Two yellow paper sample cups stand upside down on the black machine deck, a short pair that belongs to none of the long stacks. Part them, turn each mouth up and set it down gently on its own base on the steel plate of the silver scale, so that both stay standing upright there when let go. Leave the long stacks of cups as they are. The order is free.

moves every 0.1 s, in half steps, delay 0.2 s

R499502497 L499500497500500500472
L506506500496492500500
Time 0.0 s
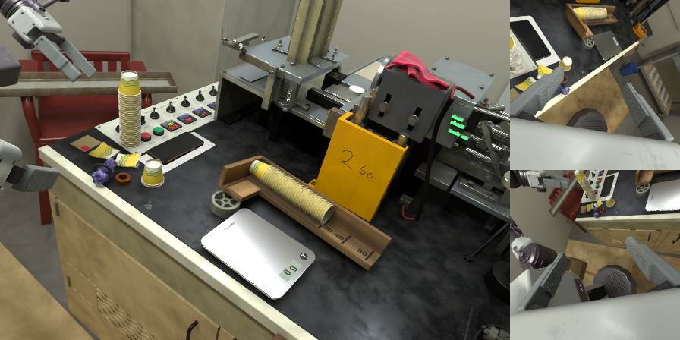C536 R443573338491565575595528487104e470556234 L428598441576563483508465407104e322582434

L518512503486480503500
L531520504475466503500
L543524506464454503500
L549526507453446499500
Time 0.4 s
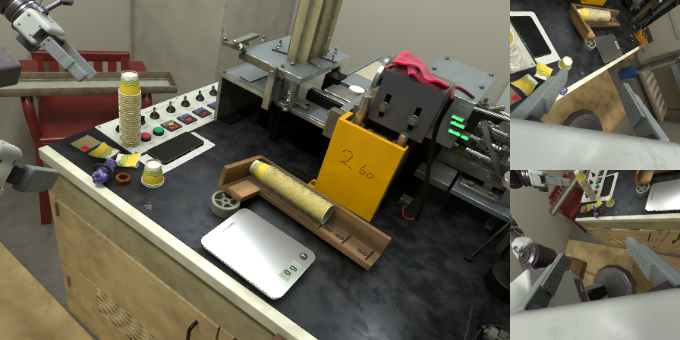C536 R443573338491565575595528487104e470556234 L431600441576563485517459410086e323583435

L553528508446442496500
L553528508443440492500
L555528509440440489500
L555528509435440485500
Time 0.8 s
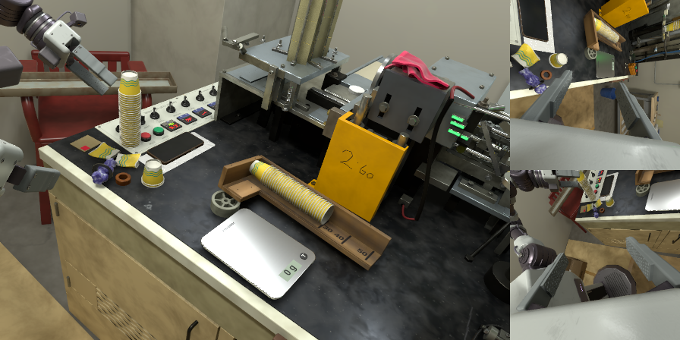C536 R443573338491565575595528487104e470556234 L443606444581558496548429448076e328587439

L553528508429440483500
L550528509426440479500e523522513
L548528510423440478500e523522513
L546524510420442474500
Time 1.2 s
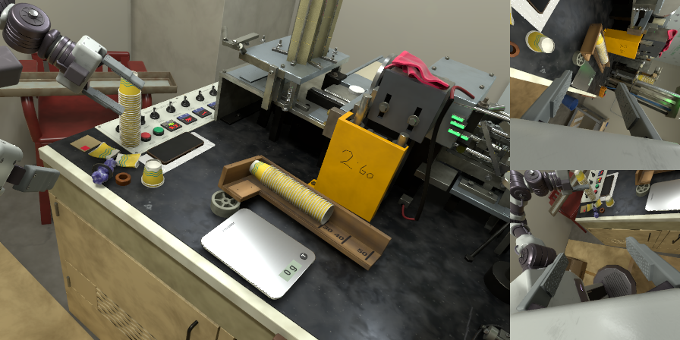C536 R443573338491565575595528487104e470556234 L453611445586550505550414502076e331590441

L542522508416446469500
R497500497 L541520506415450466500
L536518506413452463500
L533516503413456463500e522522511
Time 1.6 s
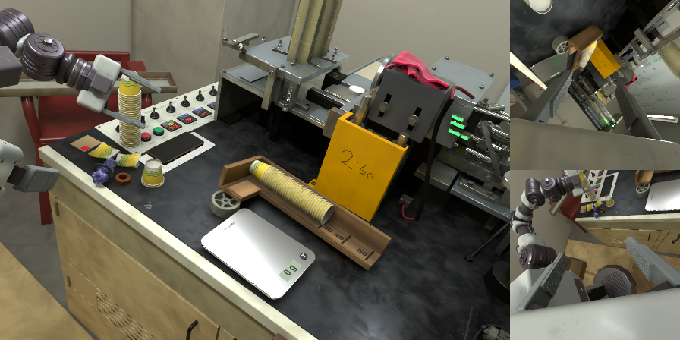C536 R443573338491565575595528487104e470556234 L463616448591539514521428566076e335594443

L530514501412460461500
L528512500413464459500
L523512501412464456500
L521512502413466454500e535514514
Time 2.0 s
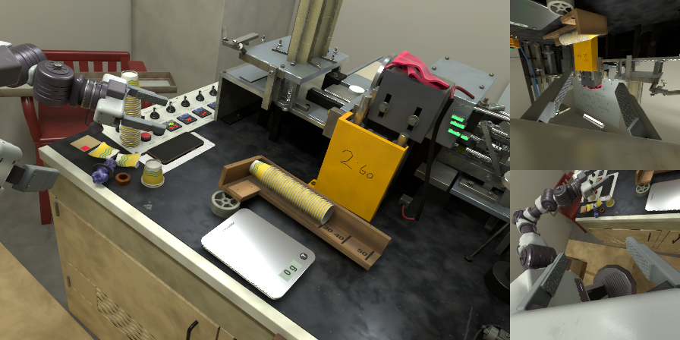C536 R443573338491565575595528487104e470556234 L470619449594525523482482597076e340598445

L518512503413468454500
L514510503413470453500e568488525
L509510504414470451500e591474530
L507512505414470451500e607480528
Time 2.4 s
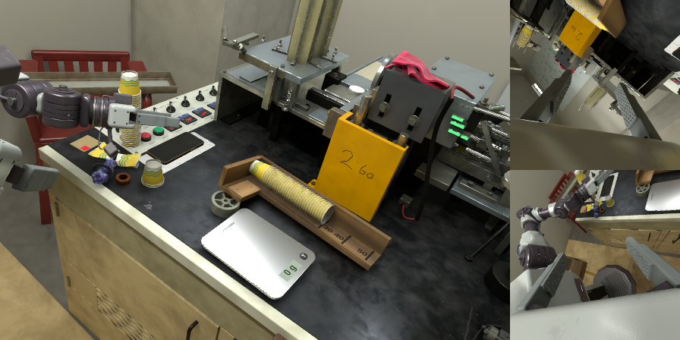C536 R443573338491565575595528487104e470556234 L475622449593513533464550579076e347600448

L505512504412470450500
L501512503430476459500
Re499498502 L499508502457484472500e561516503
L497502501474490483500
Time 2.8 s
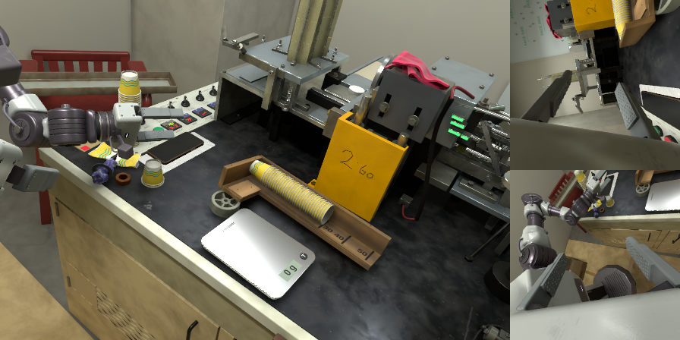C536 R443573338491565575595528487104e470556234 L477625451588507547481596521076e371597454

L496502500480492486500
L499498497482492486500
R499502497 L501504498481492488500
L501504498481494488500e517520496
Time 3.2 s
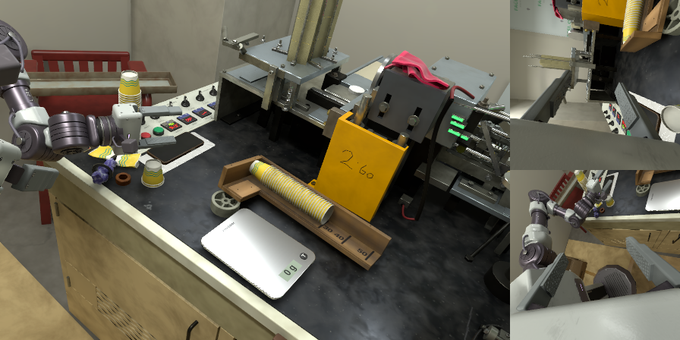C536 R442573338491565575595528487104e470555234 L476626451586506551490599505076e376599454

L499502497481494488500e506526496
L496504499479494487500e498532495
L496502499480492486500e495538496
L496504499480492486500e494544493
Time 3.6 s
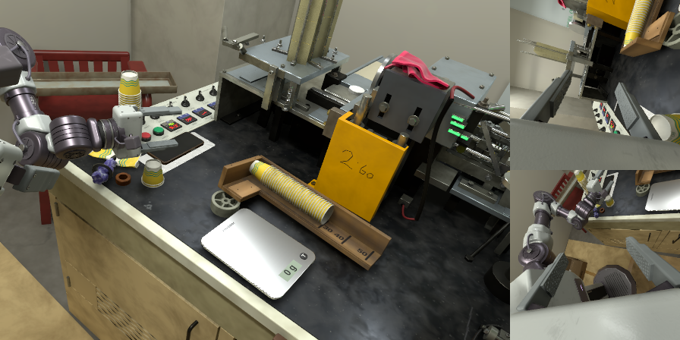C536 R443573338491565575595528487104e470556234 L477626451584507554498600490076e380603453

L497504497478492485500e492546493
L496504499478492485500e496546490
L496504499478492485500e494546489
L496502499478492485500e494544489
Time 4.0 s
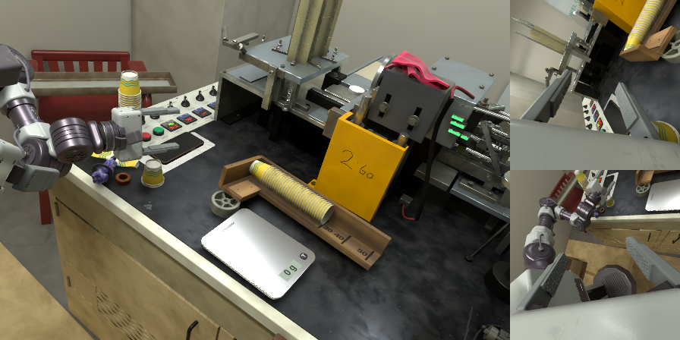C536 R443573338491565575595528487104e470556234 L476627451581508558509596475076e378612452

L496504499476492484500e497546486
L495506496462488476500e499578470
L493512495442482462500e503624443
L487516495429478452500e510652411
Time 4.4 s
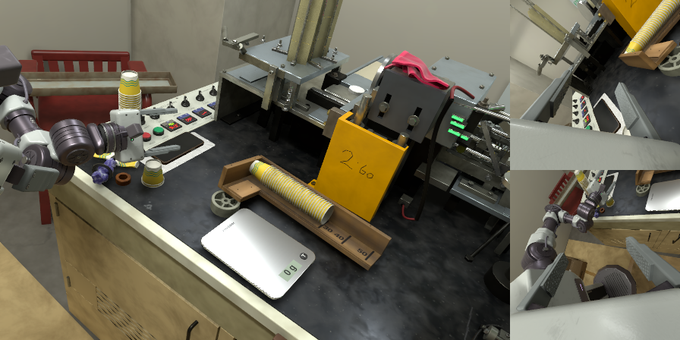C536 R443573338491565575595528487104e470556234 L476628451578510561524586455076e377626447

L483518493424474448500e530664383
L480518492429474450500e548654358
L478524489437476453500e561632341
L474532485445476459500e571610326
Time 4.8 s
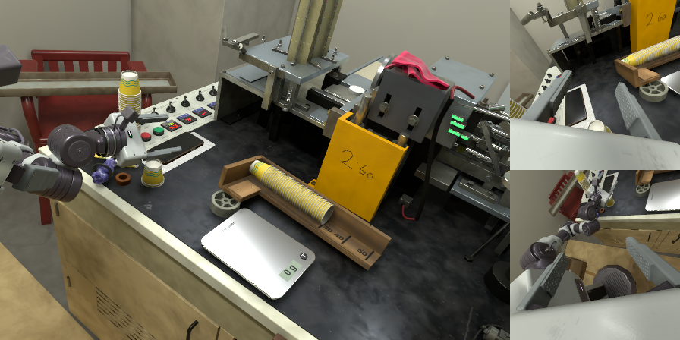C536 R443573338491565575595528487104e470555234 L473632450573517566554546429076e379650432

L470540484455474467500e579584318
L466550482467470476500e574556319
L461560480478464489500e563534325
L462560481489464500500e545516344
